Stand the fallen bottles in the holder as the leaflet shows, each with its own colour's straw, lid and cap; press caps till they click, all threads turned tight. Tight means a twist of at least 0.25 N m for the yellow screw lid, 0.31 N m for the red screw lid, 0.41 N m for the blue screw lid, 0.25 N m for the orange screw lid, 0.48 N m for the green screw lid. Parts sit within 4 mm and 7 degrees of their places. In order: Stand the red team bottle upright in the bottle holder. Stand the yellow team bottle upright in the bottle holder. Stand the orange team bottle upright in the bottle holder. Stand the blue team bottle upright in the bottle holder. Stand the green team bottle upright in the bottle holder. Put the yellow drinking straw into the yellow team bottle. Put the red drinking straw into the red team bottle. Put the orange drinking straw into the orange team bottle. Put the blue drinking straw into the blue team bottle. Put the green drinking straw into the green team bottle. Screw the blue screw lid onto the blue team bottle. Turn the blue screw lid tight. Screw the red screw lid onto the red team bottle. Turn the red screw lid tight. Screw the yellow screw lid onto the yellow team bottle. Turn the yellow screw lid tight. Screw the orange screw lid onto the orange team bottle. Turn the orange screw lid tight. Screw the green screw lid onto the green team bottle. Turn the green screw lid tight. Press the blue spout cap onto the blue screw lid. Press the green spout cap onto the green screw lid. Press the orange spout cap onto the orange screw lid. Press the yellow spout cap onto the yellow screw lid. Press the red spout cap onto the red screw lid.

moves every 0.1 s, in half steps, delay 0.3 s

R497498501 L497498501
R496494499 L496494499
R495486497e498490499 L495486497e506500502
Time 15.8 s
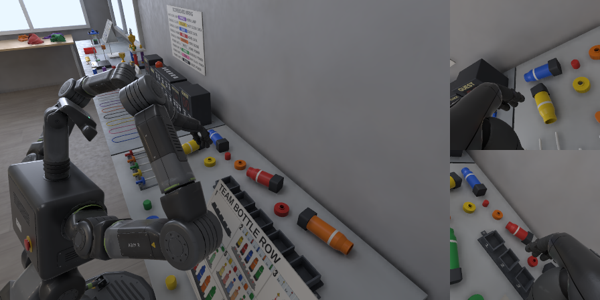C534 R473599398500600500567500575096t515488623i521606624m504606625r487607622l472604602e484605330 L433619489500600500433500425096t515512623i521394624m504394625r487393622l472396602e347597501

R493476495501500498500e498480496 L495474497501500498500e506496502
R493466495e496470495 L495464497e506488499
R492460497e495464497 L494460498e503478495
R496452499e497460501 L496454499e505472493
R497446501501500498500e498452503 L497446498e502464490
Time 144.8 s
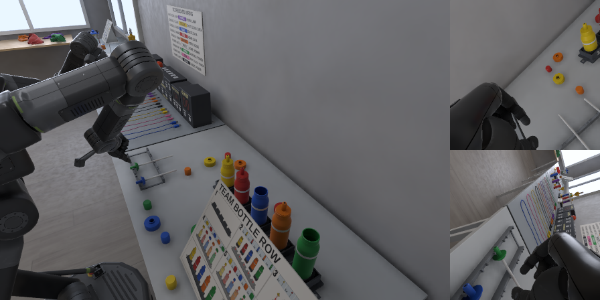C534 R404647452536587532442494581010t515529625i516565625m506543574r490540566l479539560e451547399 L405596491500600500405500468008t515470625i515437626m506457575r490460566l478461559e325596506

R499528496499506499500
R499504499
hold
hold
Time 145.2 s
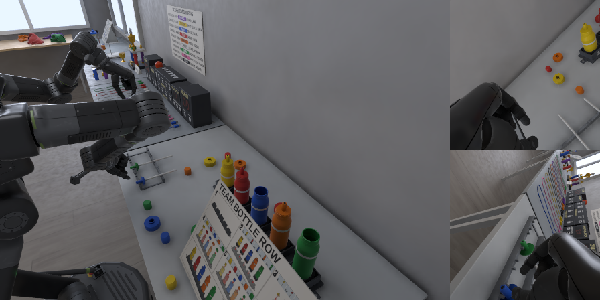C534 R401664450544587524451500587010t515529625i516565625m506543574r490540566l479539560e452574397 L405596491500600500405500468008t515470625i515437626m506457575r490460566l478461559e325596505

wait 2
R501498499
hold
R503500497
hold
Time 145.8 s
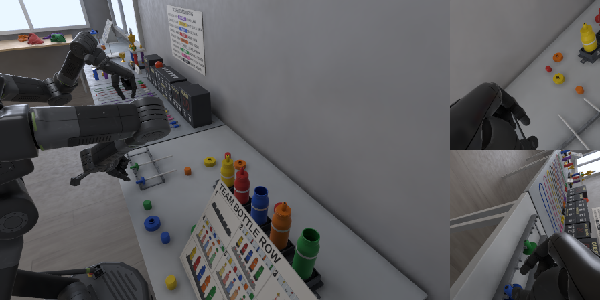C534 R401665450544587524452500588010t515529625i516565625m506543574r490540566l479539560e452575397 L405596491500600500405500468008t515470625i515437626m506457575r490460566l478461559e325596505

hold
hold
R516510510e507512484
R531524519e512526470
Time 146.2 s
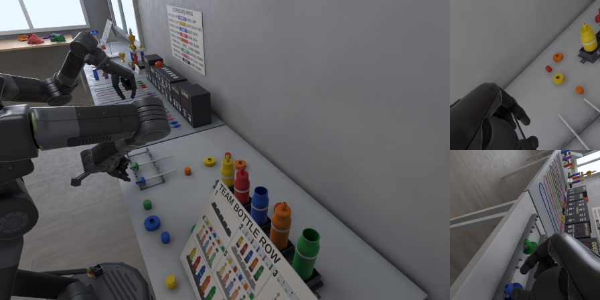C534 R401665450544587524452500588010t515529625i516565625m506543574r490540566l479539560e452575396 L405596491500600500405500468008t515470625i515437626m506457575r490460566l478461559e325596505

R539532523501500499500e514536463
R533528518e509538464
R526524514e508536466
R521522512e505534469
R516518510e502530475
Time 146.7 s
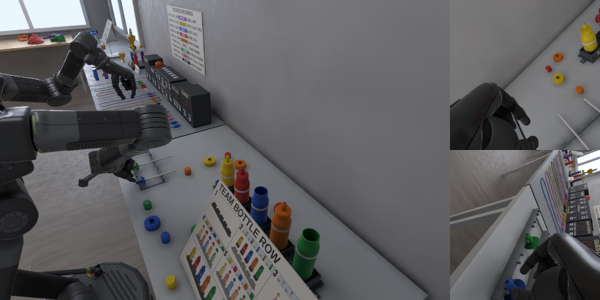C534 R406669453544586524452500588010t515529625i516565625m506543574r490540566l479539560e454579392 L405596491500600500405500468008t515470625i515437626m506457575r490460566l478461559e325596505

R516514507e501524479
hold
R503502500
hold
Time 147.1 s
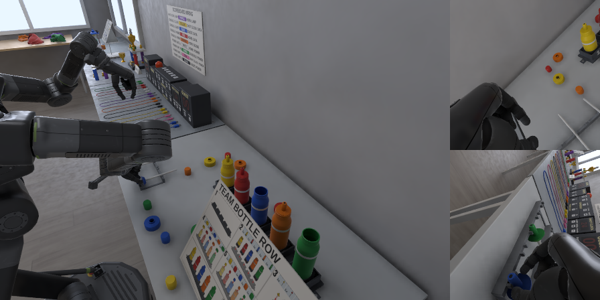C534 R411674456544586524452500588010t515529625i516565625m506543574r490540566l479539560e455586386 L405596491500600500405500468008t515470625i515437626m506457575r490460566l478461559e325596505

hold
hold
hold
Rt500504500i500497500
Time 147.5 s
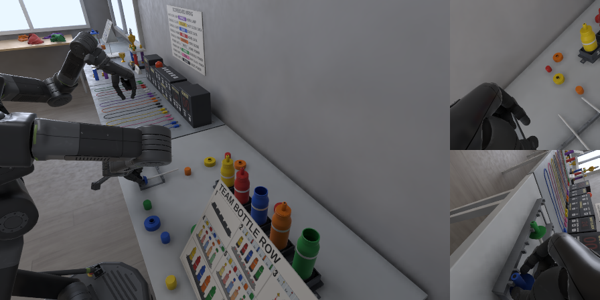C534 R412675456544586524452500588010t515529625i516565625m506543574r490540566l479539560e455588385 L405596491500600500405500468008t515470625i515437626m506457575r490460566l478461559e325596505

Rt500506500i500495500
Rt500506500i500495500
Rt500501500i500495500
Rt500500499i500495500
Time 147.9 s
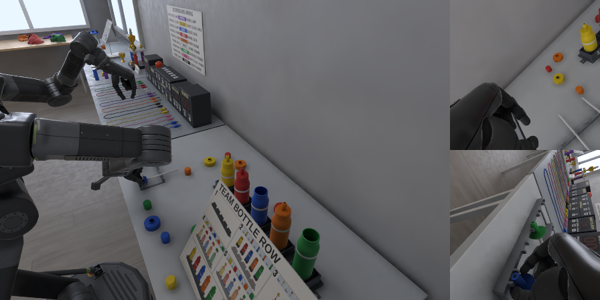C534 R412675456544586524452500588009t515530625i516564626m506543574r490540566l479539560e455588385 L405596491500600500405500468008t515470625i515437626m506457575r490460566l478461559e325596505

Ri501494500
Rt501507498i501496498
Rt501514497i501492497m500500498r500500498l500500498
Rt502519495i502488495m500500497r500500497
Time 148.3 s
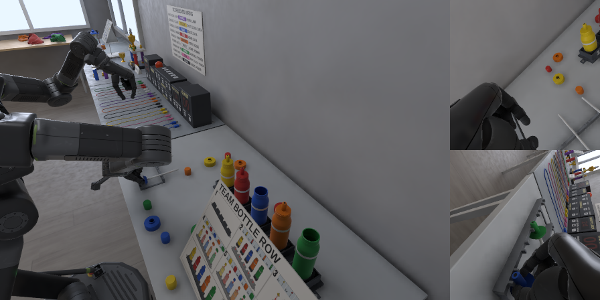C534 R412675456544586524452500588005t515532625i516558626m506543574r490540566l479539560e455588385 L405596491500600500405500468008t515470625i515437626m506457575r490460566l478461559e325596505

Ri502487495m500500497r500500497l501500497
Rm500500497r500500497
Rm500500497r500500497l501501498
Rm500500497r500500497l500500498
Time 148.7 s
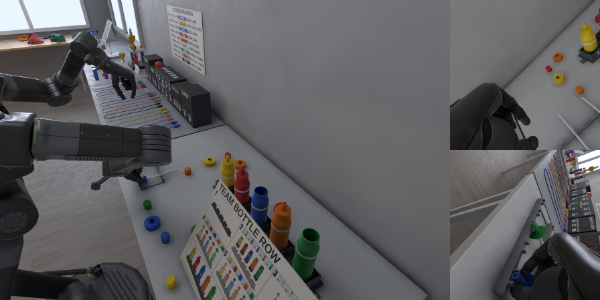C534 R412675456544586524452500588002t515533625i516557626m506544572r490540564l479539558e455588385 L405596491500600500405500468008t515470625i515437626m506457575r490460566l478461559e325596505

R499492499
R499484499m500500497r500501497l500500498
R500478500
R499478499m500500497r500501498l500501498
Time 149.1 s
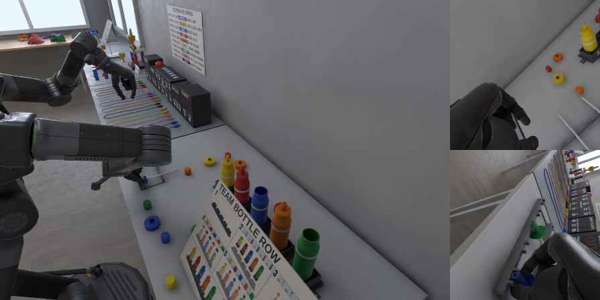C534 R412675456544586524452500588002t515534625i516557625m506544568r490540560l479540555e455588385 L405596491500600500405500468008t515470625i515437626m506457575r490460566l478461559e325596505

hold
R500492497t502515495i503486494m500500497r500501499l500501498
hold
hold
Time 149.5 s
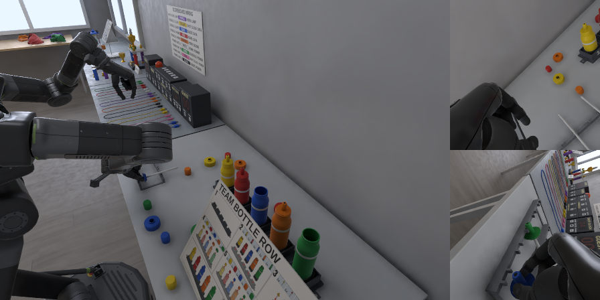C534 R412671456544586525452500588002t515534625i516558626m506544565r490541558l478540553e456586385 L405596491500600500405500468008t515470625i515437626m506457575r490460566l478461559e325596505

Rm500501499r499501499l500501499
R504480496497498497500
R515446490494494494500
R535422478489488489500
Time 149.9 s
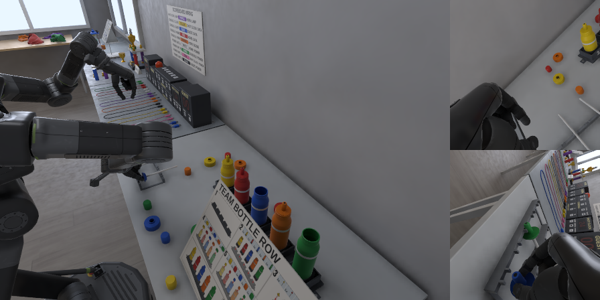C534 R412671456544586525452500588002t515534625i517558625m506544563r490542557l478541551e456585384 L405596491500600500405500468008t515470625i515437626m506457575r490460566l478461559e325596505

R556420465481482482500e529396475
R570430456476478479500e529404456
R576438451473476479500e523418444 Le500500500
R574444452473474479500e519426443 Le500500500
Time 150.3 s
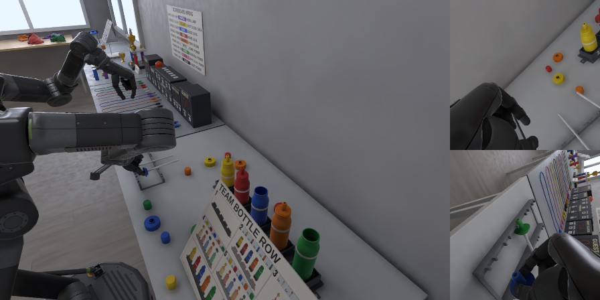C534 R417661454547585523447507585002t515534624i517558625m506545562r490542556l478542551e459576384 L405596491500600500405500468008t515470625i515437626m506457575r490460566l478461559e325596505

R571450455473474479500e513436446
R571452455471474481500e506438453
R569454458470474482500e504444456
R567456459469474484500e499452463
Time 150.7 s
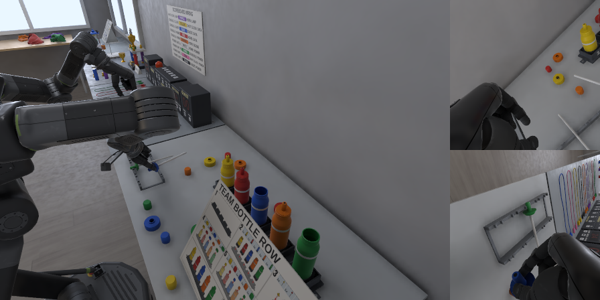C534 R431649444556581517437529572002t515534624i517558625m506545562r490542556l478542551e464559374 L405595491500600500405500468008t515470625i515437626m506457575r490460566l478461559e325596505

R567458459469476484500e499466463
R564458459469476486500e501478462
R563458461469474486500e502490460
R563458461467474488500e501494467
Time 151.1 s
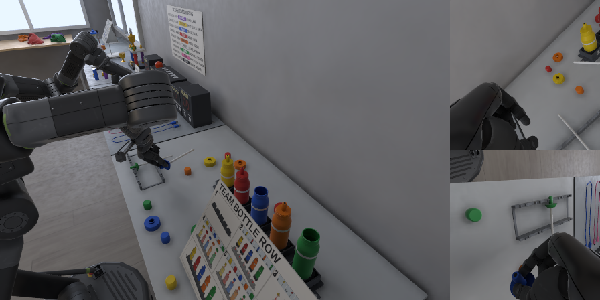C534 R445640436563577512430549552002t515534624i517558625m506545562r490542556l478542551e464548364 L405596491500600500405500468008t515470625i515437626m506457575r490460566l478461559e325596505

R564460462466474489500t503515495i501486495r500501500e501500476
R562458465466476489500e500496486
R562460468464476491500
R559460471466476492500
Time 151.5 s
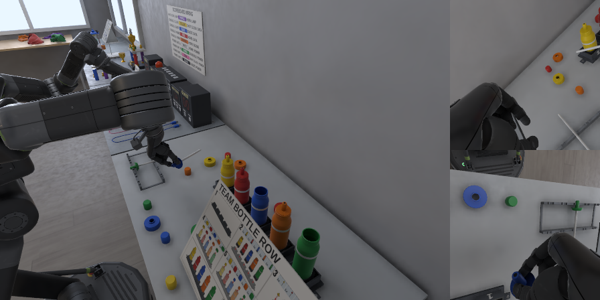C534 R458632428568573507428564527002t515534624i517558625m506545562r490542556l478542551e465545356 L405596491500600500405500468008t515470625i515437626m506457575r490460566l478461559e325596505

R558460472466476492500
R558460472465476494500
R559460474465478494500
R558462475463478495500
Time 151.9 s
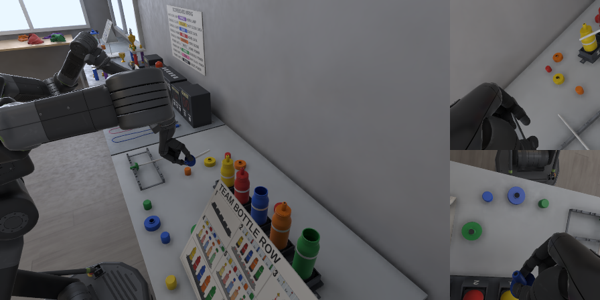C534 R470625421570571503429571500002t516535624i516558625m506545562r490543556l478542551e464543354 L405596491500600500405500468008t515470625i515437626m506457575r490460566l478461559e325596505

R555462478463478495500e499500521
R555462478463478495500
R555464478463480498500
R553462479463480498500
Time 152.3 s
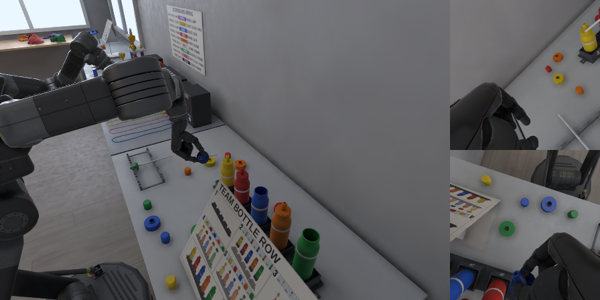C534 R482617416573568497434569471002t516535624i516558625m506545562r490543556l478542551e463540357 L405596491500600500405500468008t515470625i515437626m506457575r490460566l478461559e325596505

R553462482463482498500
R553462482462482496500
R555462481462482496500
R555462481462480499500
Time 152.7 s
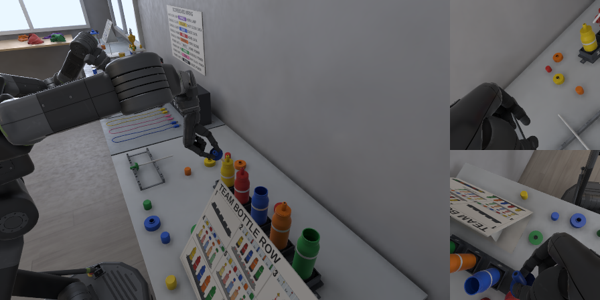C534 R493610412574566491440559446002t516535624i516558625m506545562r490543556l478542551e463539361 L405596491500600500405500468008t515470625i515437626m506457575r490460566l478461559e325596505

R556462482462482499500e489490537
R558462481462482499500
R559462482462482499500
R562462479462482499500
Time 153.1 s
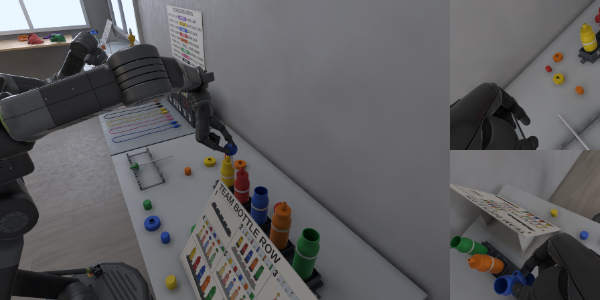C534 R505603408576563484449543425002t516535624i516558625m506545562r490543556l478542551e462538367 L405596491500600500405500468008t515470625i515437626m506457575r490460566l478461559e325596505

R566462478462484499500
R562474479463484501500
R552496484466486501500
R535510490475490500500
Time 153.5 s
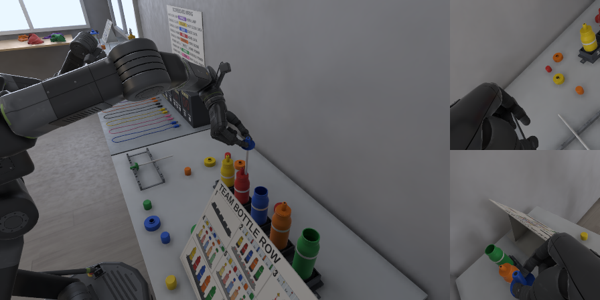C534 R518596404578558477459521411002t516535624i516558625m506545562r490543556l478542551e460537374 L405596491500600500405500468008t515470625i515437626m506457575r490460566l478461559e325596505

R517508494487494499500t501514495
hold
hold
hold
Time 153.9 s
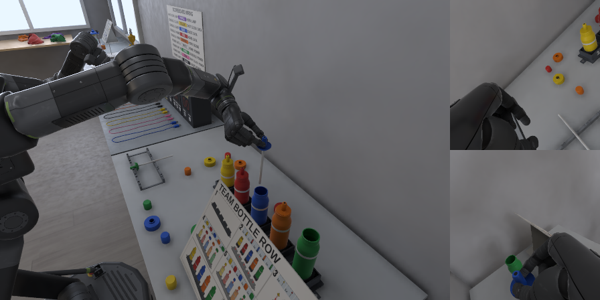C534 R527595401580554472466502406002t516535624i516558625m506545562r490543556l478542551e460541379 L405596491500600500405500468008t515470625i515437626m506457575r490460566l478461559e325596505

hold
hold
R496500499
hold
R496498499
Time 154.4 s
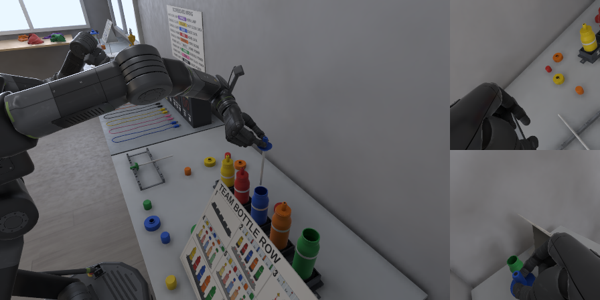C534 R527595400580553473467502406002t515535624i516558625m506545562r490543556l478542551e460541379 L405595491500600500405500468008t515470625i515437626m506457575r490460566l478461559e325596505

hold
hold
R499500499493500499500
R500506497489500497500
R500528497
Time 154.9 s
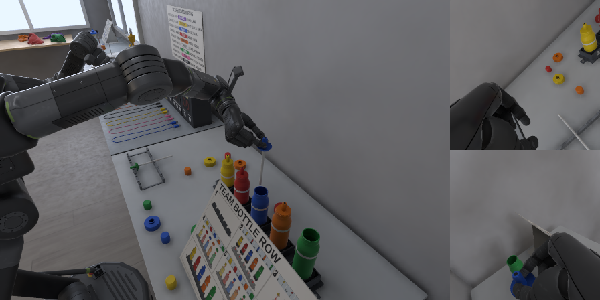C534 R527595400580553473467502406002t515535624i516558625m506545562r490543556l478542551e460541379 L405596491500600500405500468008t515470625i515437626m506457575r490460566l478461559e325596505

R499550499e509550506
R497576500
R497590497
R497594497
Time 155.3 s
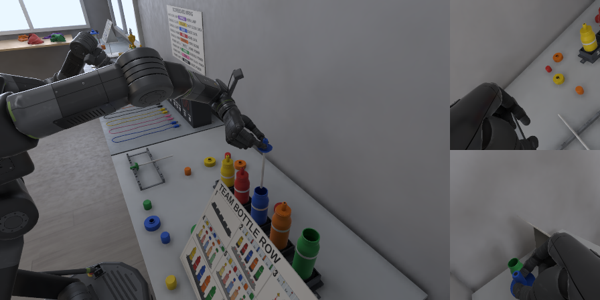C534 R528597400581551470467497406002t515535624i516558625m506545562r490543556l478542551e459543381 L405596491500600500405500468008t515470625i515437626m506457575r490460566l478461559e325596505

R497590500e496574516
R497580500t501514496i503484495e495572514
R497570497e492560517
R497554497e490544516
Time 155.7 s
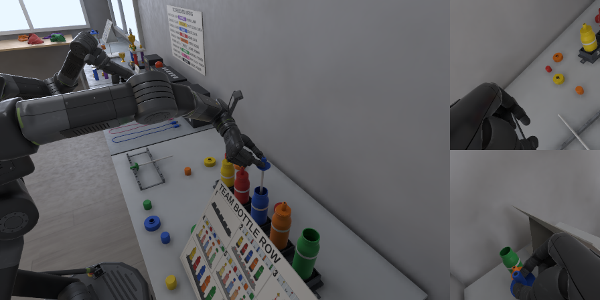C534 R528614400581551470467497406002t515535624i516558625m506545562r490543556l478542551e461556383 L405596491500600500405500468008t515470625i515437626m506457575r490460566l478461559e325596505

R497544500
R497536500
R497530500
R497522500e493530504
